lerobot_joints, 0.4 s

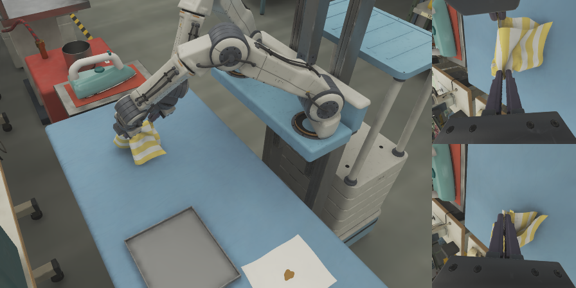R joints -22 29 122 -50 47 49, 649 -184 962, 13 -55 -82, -19 80 -57, 2. L joints -23 50 79 47 48 1, 754 -159 962, -3 -58 -81, -19 80 -57, 6. Torso joints 731. Camera 969 711 1745, -39 -60 -70, -84 54 0
{"right_j1.pos": -21.9, "right_j2.pos": 29.2, "right_j3.pos": 122.0, "right_j4.pos": -50.1, "right_j5.pos": 47.1, "right_j6.pos": 49.3, "right_grip.pos": 3, "left_j1.pos": -22.8, "left_j2.pos": 49.9, "left_j3.pos": 79.3, "left_j4.pos": 47.3, "left_j5.pos": 48.3, "left_j6.pos": 1.3, "left_grip.pos": 8, "t1.pos": 730.8}

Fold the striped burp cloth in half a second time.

{"right_j1.pos": -26.2, "right_j2.pos": 35.0, "right_j3.pos": 121.0, "right_j4.pos": -62.9, "right_j5.pos": 62.3, "right_j6.pos": 63.3, "right_grip.pos": 0, "left_j1.pos": -20.3, "left_j2.pos": 51.0, "left_j3.pos": 84.8, "left_j4.pos": 76.5, "left_j5.pos": 50.7, "left_j6.pos": -27.2, "left_grip.pos": 9, "t1.pos": 730.8}
